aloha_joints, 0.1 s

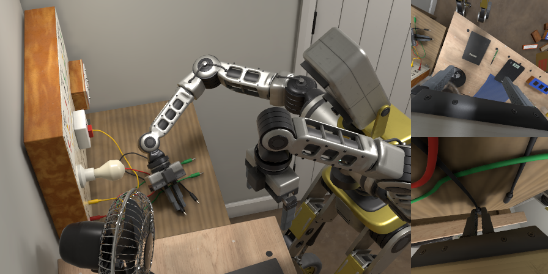R joints 86 60 -110 81 146 -63 -99, 456 -238 25, -6 75 -66, -100 -9 -1, 10. L joints 151 12 -132 48 -32 115 -153, 437 162 472, 0 0 -100, 0 100 0, 110. Torso joints 359. Base. Camera 870 705 1367, -33 -61 -72, -87 50 -2
[2.630, 0.205, -2.296, 0.841, -0.564, 2.009, -2.668, 1.00, 1.507, 1.049, -1.921, 1.417, 2.551, -1.099, -1.722, 0.09, 0.359, 0.000, 0.000, 0.000]

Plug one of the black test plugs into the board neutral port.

[2.630, 0.205, -2.296, 0.842, -0.564, 2.009, -2.668, 1.00, 1.550, 1.137, -1.913, 1.516, 2.521, -1.023, -1.627, 0.00, 0.359, 0.000, 0.000, 0.000]
